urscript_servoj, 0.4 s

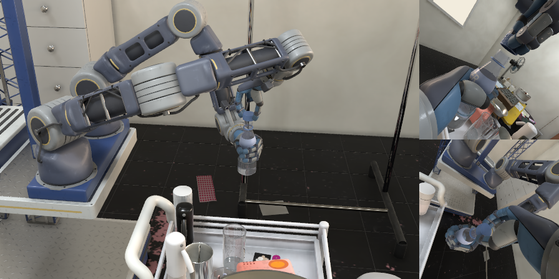R joints 30 63 82 64 -27 108 -106, 685 -70 387, 0 0 -100, -84 54 0, 23, tips 13 20 104, 20 56 105, 5 56 105, -8 36 47. L joints 3 49 9 114 -67 -78 101, 677 -109 295, -26 -97 -1, -96 26 -3, 0, tips 15 -33 99, 17 -43 100, 4 -35 101, -9 -42 99. Torso joints 288. Camera 714 -1183 913, -10 87 -48, 99 12 0
servoj([0.5227, 1.0936, 1.4381, 1.1178, -0.4670, 1.8916, -1.8488]) # right
rq_move(182) # right
set_thumb([0.013, 0.020, 0.104]) # right
set_index([0.020, 0.056, 0.105]) # right
set_middle([0.005, 0.056, 0.105]) # right
set_ring([-0.008, 0.036, 0.047]) # right
servoj([0.0505, 0.8628, 0.1639, 1.9930, -1.1725, -1.3540, 1.7566]) # left
rq_move(255) # left
set_thumb([0.015, -0.033, 0.099]) # left
set_index([0.017, -0.043, 0.100]) # left
set_middle([0.004, -0.035, 0.101]) # left
set_ring([-0.009, -0.042, 0.099]) # left
set_torso([0.288])

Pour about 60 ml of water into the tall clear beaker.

rq_move(229) # right
set_thumb([0.015, 0.040, 0.098]) # right
set_index([0.018, 0.045, 0.101]) # right
set_middle([0.005, 0.047, 0.101]) # right
set_ring([-0.008, 0.037, 0.047]) # right
servoj([0.0499, 0.8621, 0.1638, 1.9938, -1.1721, -1.3532, 1.7559]) # left
set_thumb([0.021, -0.071, 0.073]) # left
set_index([0.017, -0.027, 0.092]) # left
set_middle([0.005, -0.025, 0.096]) # left
set_ring([-0.009, -0.041, 0.099]) # left
